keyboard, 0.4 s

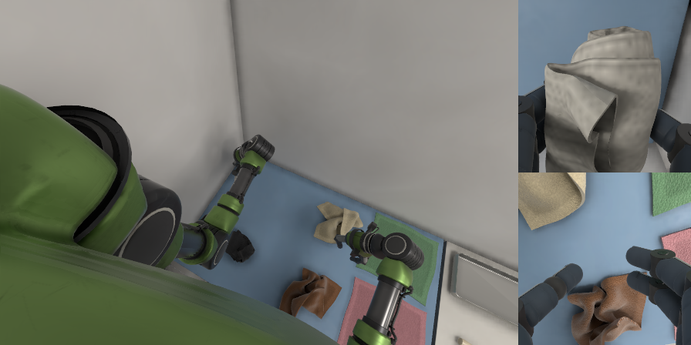R 308 819 161, 0 100 1, 78 0 -63, 36, tips 0 -27 145, 12 26 147, -12 26 147. L -57 839 486, 0 100 0, -86 0 51, 22, tips 0 20 145, 12 -19 147, -12 -20 147. Base. Head 29 60. Camera 1757, 0 86 50, 100 0 0

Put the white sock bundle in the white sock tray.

R> x1 L> x2 B -15 0 0.0
